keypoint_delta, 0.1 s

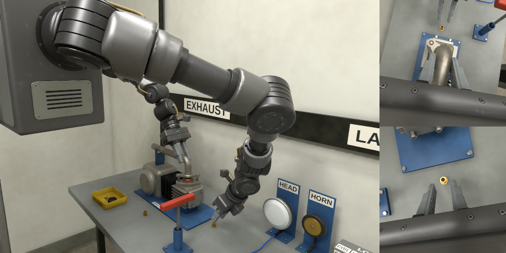R 106 511 852, -34 85 41, 77 0 64, 27. L -18 350 988, 37 82 -44, -77 0 -64, 27. Camera 561, 0 22 98, 100 -1 0

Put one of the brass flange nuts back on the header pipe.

R499504503 L501510498518500519477500484
